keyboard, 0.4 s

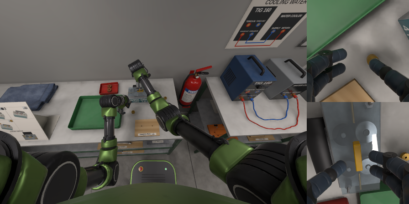R -103 670 571, 0 100 -9, 5 -8 -99, 31, tips 0 -25 145, 12 23 147, -12 24 147. L -202 720 401, -6 99 10, 63 -4 78, 32, tips 0 25 145, 12 -24 146, -12 -25 147. Base. Head 0 57. Camera 1660, 0 84 54, 100 0 0

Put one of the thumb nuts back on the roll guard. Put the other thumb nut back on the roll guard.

R> d27 r13 w17 i10 e35 j7 z2 L> d26 f27 w13 k6 q1
